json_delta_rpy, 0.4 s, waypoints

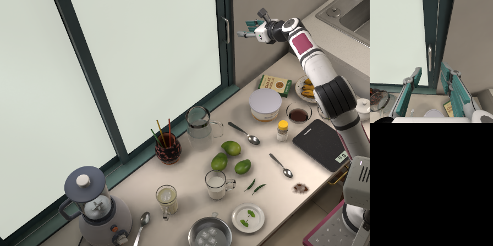R 989 -128 1245, 87 3 -49, 4 -100 0, 44. Camera 46 829 2485, 50 -33 -80, -65 -75 -10

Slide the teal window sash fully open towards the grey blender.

{"arm": {"position": {"x": 25.3, "y": 4.2, "z": -17.7}}}
